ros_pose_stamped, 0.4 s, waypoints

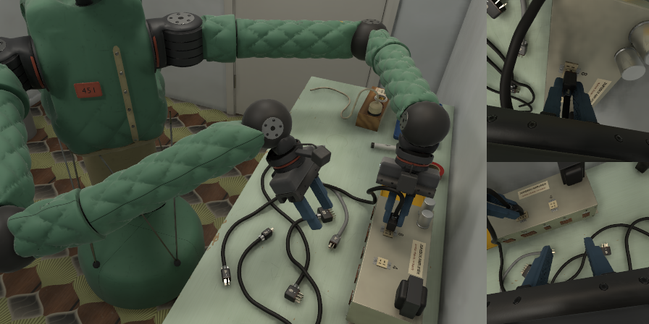R 759 327 176, 45 37 -81, 63 -78 0, 49. L 782 500 112, 27 -27 -93, 71 71 0, 17. Camera 1188 -7 771, -69 28 -66, 37 93 1
right_pose: {position: {x: 0.7591, y: 0.3267, z: 0.1764}, orientation: {x: -0.896, y: -0.318, z: -0.291, w: 0.105}}
right_gripper: {position: 0.0489}
left_pose: {position: {x: 0.7823, y: 0.4996, z: 0.1123}, orientation: {x: 0.375, y: 0.907, z: -0.074, w: 0.177}}
left_gripper: {position: 0.0169}

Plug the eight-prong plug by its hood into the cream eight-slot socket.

left_pose: {position: {x: 0.7821, y: 0.4994, z: 0.1051}, orientation: {x: 0.377, y: 0.905, z: -0.075, w: 0.181}}
left_gripper: {position: 0.0000}
